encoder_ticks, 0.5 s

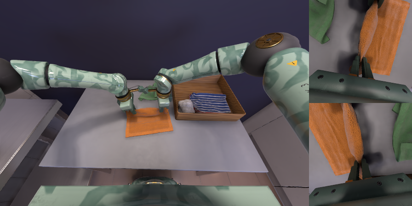R joints 107 7 -128 84 -90 64 -46, 489 -38 849, -4 3 -100, 99 10 -3, 9. L joints 101 31 -118 99 111 -61 -3, 475 115 850, -1 -20 -98, -99 -10 3, 9. Torso joints 309. Base. Head 0 52. Camera 153 0 1337, 61 0 -79, 0 -100 0
3262,2132,597,3003,1026,2776,1529,9,3194,2406,702,3173,3307,1349,2010,9,309,0,0,2048,2048,2640

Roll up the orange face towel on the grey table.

3264,2133,596,3010,1020,2771,1539,9,3195,2407,701,3178,3298,1352,2015,10,309,0,0,2048,2049,2639
